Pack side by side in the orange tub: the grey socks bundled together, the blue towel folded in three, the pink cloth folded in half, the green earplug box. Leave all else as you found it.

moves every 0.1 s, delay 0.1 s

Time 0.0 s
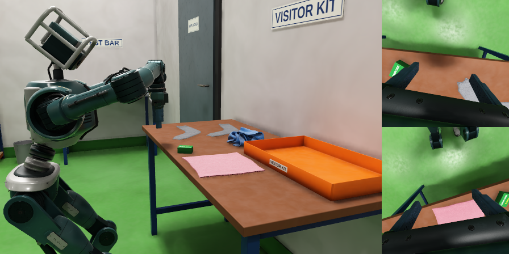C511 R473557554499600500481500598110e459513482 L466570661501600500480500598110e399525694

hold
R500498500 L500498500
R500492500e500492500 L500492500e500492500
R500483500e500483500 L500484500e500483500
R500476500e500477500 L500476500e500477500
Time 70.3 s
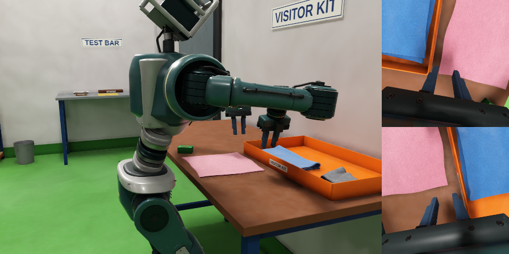C511 R578578544491595530596499529035e587523454 L559579606505598483404500471034e490522646

R445508503505501503504e499509504 L451507494488500496504
R447508503505501502500e499511507 L452507494489501496500
R451507503505501502500e499513508 L455506495489501497500
R463505502504500502500e499509508 L467505497491501498500
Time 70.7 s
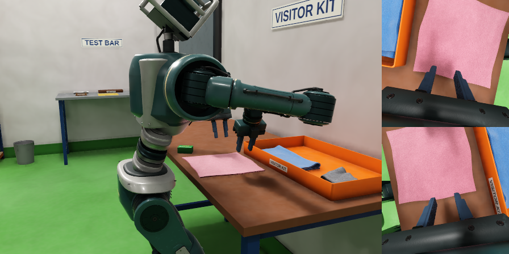C511 R552582546489592538596500528039e586528456 L536582604511593464404501472039e460517647

R477503501502500501500e499507507 L480503498495501499500
R490501501501500500500 L490502499498500500500
hold
R500500500 L500500500
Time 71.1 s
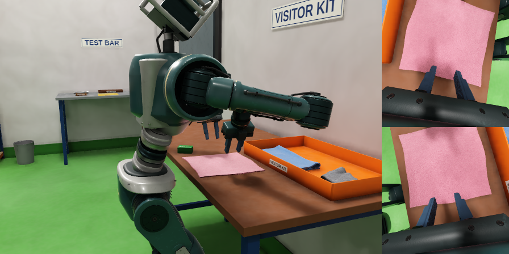C511 R546583547489591541596500528039e586530458 L530583603512591460404500472039e453515645

hold
R500501500 L501500500
R500506501 L500505500
R499512503 L500512499
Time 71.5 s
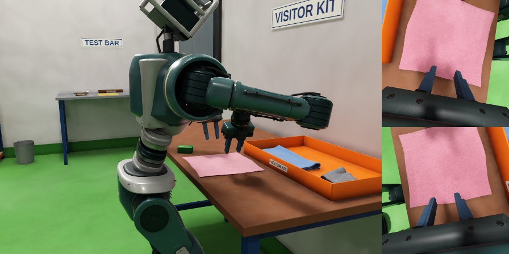C511 R546583547489591541596500528039e586530458 L531583603512591460404500472039e454515645

R499522505 L500522498
R498530507 L501531496
R498534508 L501534496
R498532508 L501531496
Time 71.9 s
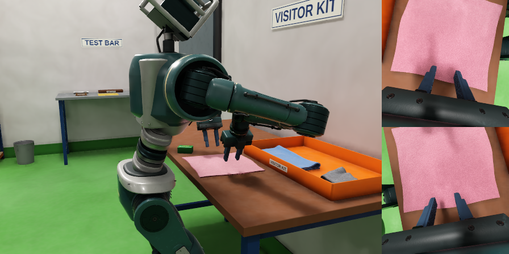C511 R546593549488591540596500528039e585536460 L531594602512591460404500472039e456517646

R498526506 L500524496
R499519504 L500518497
R500511503 L501510498
R499506501 L501505499
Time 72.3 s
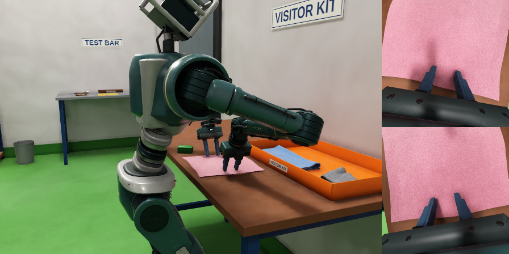C511 R545604551489591540596500528039e582542462 L531603600512591460404500472039e460521646

L500503500
R500503500 L500503500
R500503500500500501490 L500503500500500500490
R500502500500500501490 L500503500500500500490
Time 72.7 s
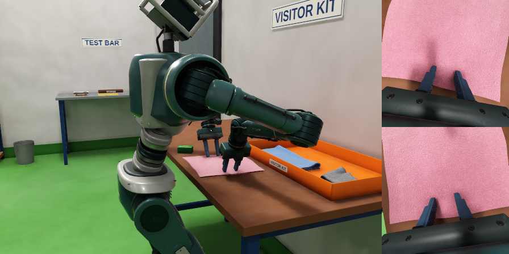C511 R545604552489591541596500528039e582543463 L531603600512591460404500472039e461521646

R501502500500500500490 L500503500500500500490
R501503500499500500490 L500503500500499500490
R500503500499500500490 L500503500500499500490
R500502500499500500490 L500503501500500500490
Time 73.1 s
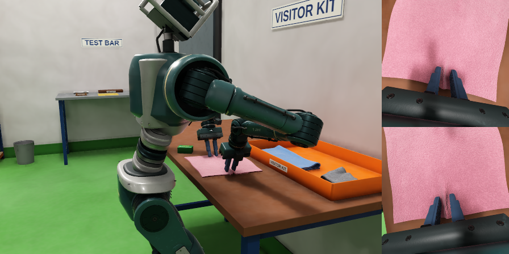C511 R545604552488591541596500528015e582543463 L531603600512591460404500471019e461521646

R500502499500500500492 L500503501500500500490
R501502499500500500495 L500503501500500500494
R501503500 L499503501500500500495
L499503500
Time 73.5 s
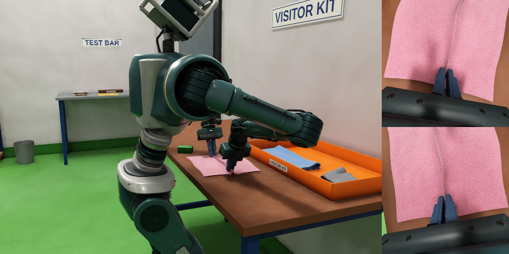C511 R545604552488590541596500528004e582543462 L531603600513590459404501472005e461521646

hold
hold
R501502500499500500490 L499503500500500501490
hold
hold
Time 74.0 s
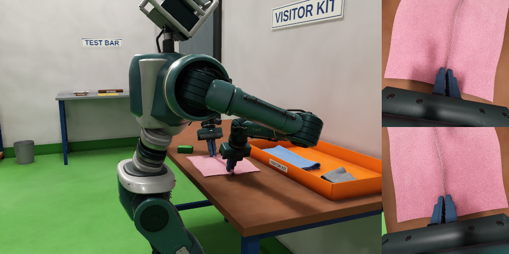C511 R545604552488590541596500528004e582543462 L531603600512590459404501472004e461521646

hold
R501495499 L499496500
R501485499e505488500 L500486500
R502469499 L502469499
R502455498 L502456498
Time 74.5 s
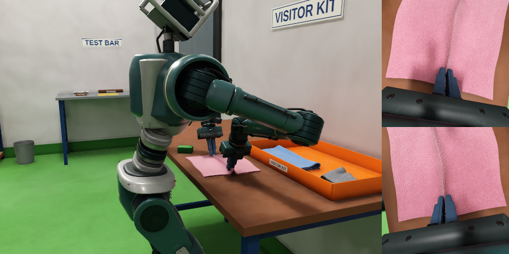C511 R545600551488591540596500528004e584539463 L531599600512591459404500472004e459519646

R503448497 L502448498
R504446496 L504447497
R509450494500500499500 L509451495500500499500
R515457492500501497500 L515457491501499498500
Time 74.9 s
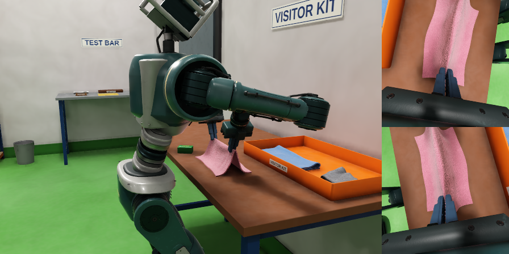C511 R546581551488591541596500528004e586530462 L532580599512591460404500472004e456516646

R526468487500502495500 L526467485502497496500
R537478482500503493500e500479471 L536477481503496494500e536504507
R546486478501503491500e497484464 L545486477503496492500e546504505
R550490476501503490500e495489460 L550490475503495490500
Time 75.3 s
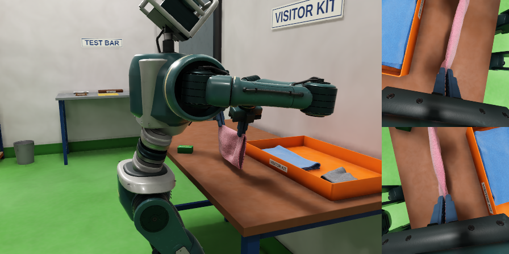C511 R557566545495591541596493525004e587520454 L542566594518591463405506469004e465517647

R552492475501504490500e492494462 L551492473504495490500
R552492475502504490500e490494463 L552491473504495490500
R552492475502504489500 L551492473503495490500
R552492475502504489500 L551493474503494490500
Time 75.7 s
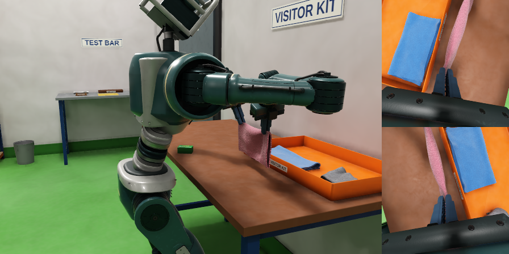C511 R580562533512589543595478520004e583516434 L566561581534589470410522462004e493519645

R552490475502504489500 L552490474503494489500
R552492475502504489500 L551491473503495489500
R552492475502504489500 L551492474503495489500
R552491475502505490500 L551492474503495490500
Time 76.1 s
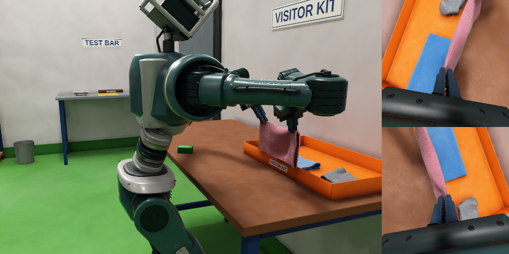C511 R599558523526586544592465515004e579515425 L585558571547585476416534457004e509520640

R552490475502504490500 L551491474503495490500e541497472
R552491475502504489500 L551491474503495489500
R552491475503504489500 L551491475503495489500
R551492478503504489500 L551493478502495489500
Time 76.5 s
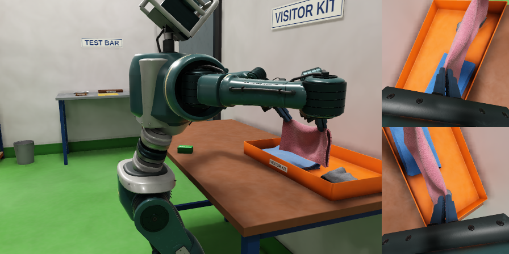C511 R621554512541580544587451509004e574515418 L606554559560578483425547453004e527520627

R551496485502504489500e500501500 L552497485503495489500
R551502494501504488500e506502509 L552503493503495489500
R552508504501504487500 L552510504504495488500
R552514511501504486500 L552515513504494488500
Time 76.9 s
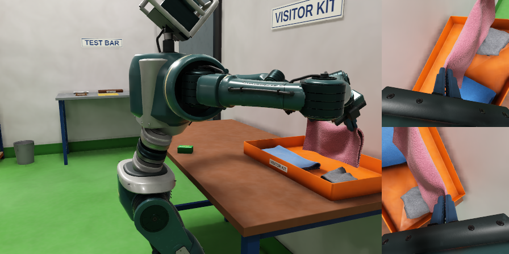C511 R646553505557570543577436502004e575517420 L631553552574567491438561450004e540522611

R552517517500504486500 L553518517504494488500
R552518519500504486500 L553520519504494488500
R551518520500504486500 L553520520504494488500
R549517519501504486500 L551519520504495488500
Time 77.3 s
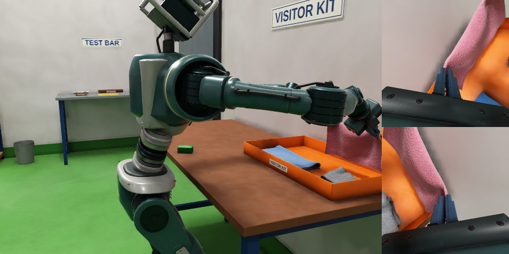C511 R668560511572558539563422499004e582524434 L653559558584554501454573449004e546528598

R541518516501503488500 L541520516504496490500
R532520513501502491500 L532523513503497493500
R517524508499501497500e503510526 L517526509501498498500e506505463
R502529503496500503500 L502530505500501504500e502504481
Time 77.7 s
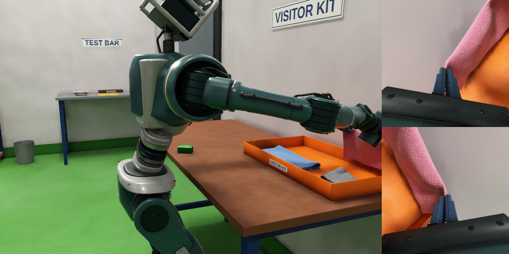C511 R683567515580547537552414497004e584530446 L668566562590544507465579450004e549531583

R488532498493499510500 L488532501498504510500e499505504
R478534494490498515500 L478535495496506516500
R473533491489498518500 L472534493495508519500
R470533490488497520500 L470533491494509520500
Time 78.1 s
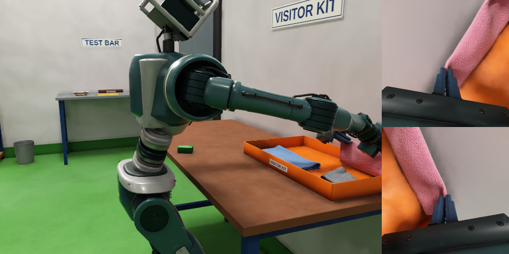C511 R680580515574559533561421505004e585530449 L665579562584555502453573450004e549533582

R469532490488497521500 L469532491493510520500
R469532490489496521510 L469532490492510520510
R472530491490497519504 L472529490493510518504
R475525492491497517511 L476524491494509516509
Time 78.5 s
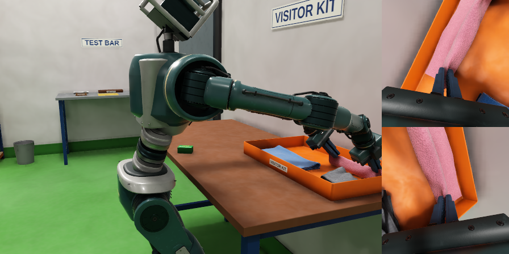C511 R668593511551582524581444519009e585529450 L652593558564576485429551452011e547536587

R483516494494498512500 L483516494495506511500
R492507498497499506516 L492507497498503505518
hold
R500500500 L500500500500500500500
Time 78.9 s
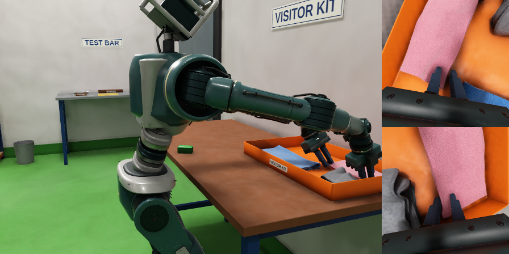C511 R660601508535592518589461526024e585531453 L645600556549583475417535456023e546538586

L500500501
hold
hold
R498491499 L498491499
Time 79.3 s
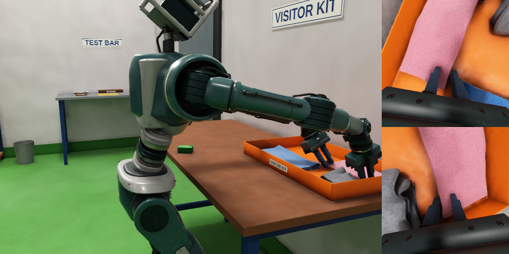C511 R660601508535592518589461526024e585531453 L645600556549583475417535456024e546538586

R495480498500500500503 L495480498500500501503
R491464496500500501500 L490464497
R487454496499500502504 L486454496499501501503
R486450496500500501500 L482452499500502501500
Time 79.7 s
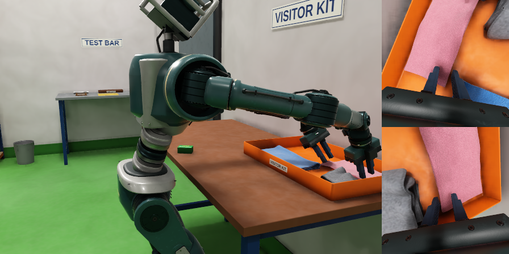C511 R658593508535592518589462526027e586526448 L643592555548584475417535456027e546535592

R484455498501501501500 L478457502500502502506
R484464500503502503500 L471469508500503503500
R483472504504503504500 L463480513500504504507
R483481507505505505500 L455491520501506505500
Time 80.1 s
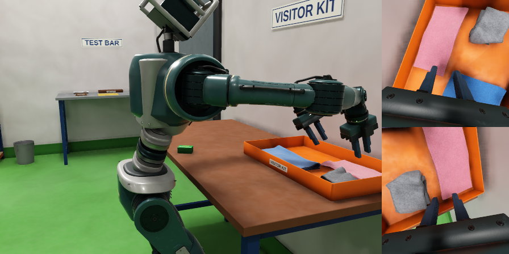C511 R651573507532593520590464523030e584517440 L632574557545585473415533459040e540526610

R482486509506506505503 L451498524501507506506
R482489509506506506500 L449501526501507507500
R481489510506505506500 L448502526501508507507
R481489510507505506500 L448502526500508506500
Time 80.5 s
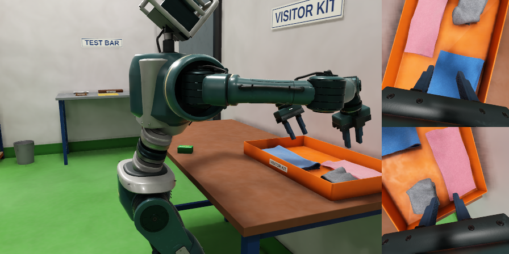C511 R644567510528593524594468513033e584515438 L614572566537588472410527467049e530526623

R482489509507506506500 L448502526500508506507
R482488509506506506500 L448502526500508507500
R482488510506506506500 L448501526500508507506
R482489509506505507500 L448501526500508506500
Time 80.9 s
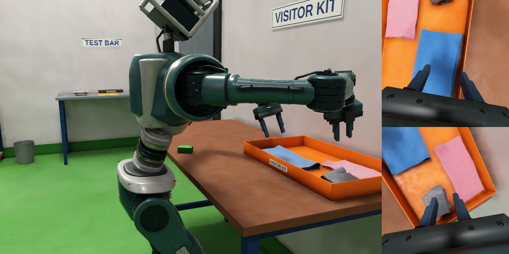C511 R635562515522592532597476501033e583515435 L589573578525592469404518478067e511525638

R482489509506505507500 L448501526499508506507
R481488509505506507500 L448502526499508506500
R481488509505506507503 L448501527499508506507
R482488510505505507500 L448501526499508506500
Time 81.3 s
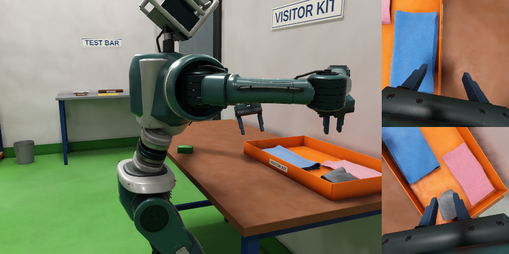C511 R629558519517591537599485493033e583514434 L570573588515593466401512488076e497524644

R482488509505505506500e498495496 L448501526499508506506
R483489506505506506500e497494493 L449503526499507506500
R484489500505508506500 L450505527498507505505
R487490491503509504500 L451510526499507504500
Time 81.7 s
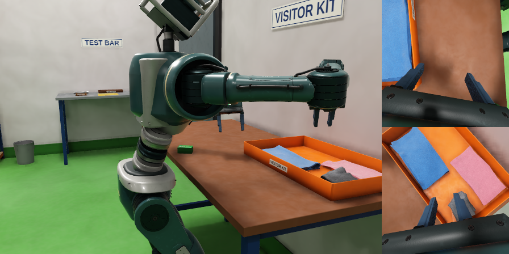C511 R620552523512589544598496482036e582512431 L546574600503593464400503500093e472519648

R490489482502511502500 L453513526500506502505
R492489474501512501500 L453517526500506501500
R493490469501513500500 L453520526500505501505
R494490466501514500500 L455521526500505501500
